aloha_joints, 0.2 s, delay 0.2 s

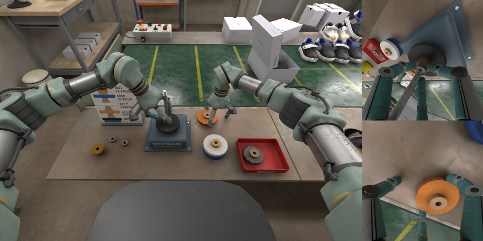R joints 74 21 -85 61 -133 99 100, 612 -166 803, 0 0 -100, 0 100 0, 105, tips 0 -56 147, 54 31 146, -54 31 146. L joints 75 34 -76 98 -114 87 125, 512 61 917, 0 -45 -89, 0 89 -45, 33, tips 0 22 144, 22 -14 146, -20 -14 145. Torso joints 354. Base. Head 0 50. Camera 104 0 1384, 64 0 -77, 0 -100 0
[1.308, 0.599, -1.325, 1.717, -1.996, 1.516, 2.190, 0.23, 0.000, 0.022, 0.144, 0.022, -0.014, 0.146, -0.020, -0.014, 0.145, 1.300, 0.371, -1.489, 1.069, -2.313, 1.721, 1.742, 0.74, 0.000, -0.056, 0.147, 0.054, 0.031, 0.146, -0.054, 0.031, 0.146, 0.354, 0.000, 0.000, 0.000, 0.000, 0.873]

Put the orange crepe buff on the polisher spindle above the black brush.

[1.355, 0.660, -1.309, 1.743, -1.953, 1.567, 2.148, 0.31, 0.000, 0.030, 0.146, 0.026, -0.015, 0.147, -0.025, -0.015, 0.146, 1.304, 0.373, -1.489, 1.076, -2.313, 1.725, 1.745, 0.59, 0.000, -0.054, 0.147, 0.039, 0.022, 0.146, -0.039, 0.022, 0.146, 0.354, 0.000, 0.000, 0.000, 0.000, 0.871]
